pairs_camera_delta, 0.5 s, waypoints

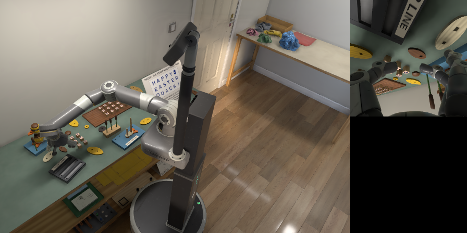R -692 183 1679, -7 40 91, -100 -7 -4, 48, tips 0 -37 158, 30 91 178, 0 35 160, -30 124 157. Base. Camera 2202, 8 -74 -67

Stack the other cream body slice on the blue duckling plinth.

position x=-3 y=+24 z=+21 grip=+1 thumb thumb_x=+0 thumb_y=+0 thumb_z=+0 index index_x=+0 index_y=-1 index_z=+0 middle middle_x=+0 middle_y=+0 middle_z=+0 ring ring_x=+0 ring_y=+0 ring_z=+0 | base forward=+0 left=+0 turn_left=+0.0
